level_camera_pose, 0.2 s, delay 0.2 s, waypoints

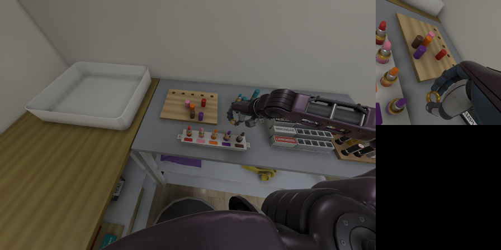R 185 431 329, -1 100 0, -48 0 88, 18, tips 13 23 105, 20 54 105, 5 54 105, -8 35 48, -18 35 43. Head -14 54. Camera 525, 0 81 58, 100 0 0
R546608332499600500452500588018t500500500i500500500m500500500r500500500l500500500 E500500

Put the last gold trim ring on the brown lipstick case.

R553606322499600500430500571003t501511497i499495499m500494498r501499501l501499501 E503500
